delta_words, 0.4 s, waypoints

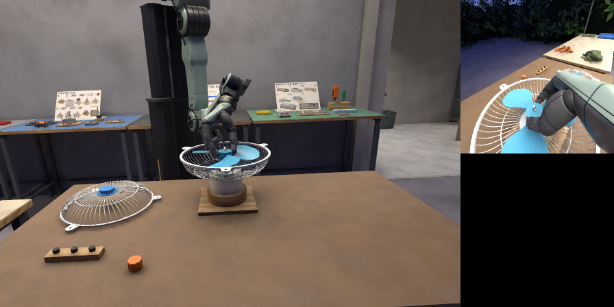R -28 224 775, 28 80 -53, -91 4 -42, 20, tips 22 28 149, 20 80 150, 8 54 76, -14 52 67. Base. Camera 390, -1 29 96, 100 4 0

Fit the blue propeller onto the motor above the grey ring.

R right 2 down 2 away 4 tipaway 0 close 15t499523494i503479493m500500500r500499500 B500500500
